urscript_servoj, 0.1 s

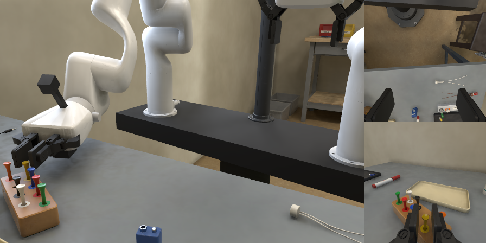R joints 32 34 -10 116 170 57 -170, 683 -47 68, 86 51 -8, 51 -86 1, 19. L joints 71 -50 -38 134 -28 89 -132, 350 259 244, 0 0 -100, -5 100 0, 89. Camera 905 435 273, -75 -59 -31, -62 79 0
servoj([0.5570, 0.5986, -0.1810, 2.0310, 2.9753, 0.9878, -2.9695]) # right
rq_move(200) # right
servoj([1.2348, -0.8741, -0.6615, 2.3410, -0.4927, 1.5549, -2.3115]) # left
rq_move(0) # left

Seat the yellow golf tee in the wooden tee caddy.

servoj([0.5572, 0.5978, -0.1808, 2.0305, 2.9748, 0.9870, -2.9694]) # right
rq_move(185) # right
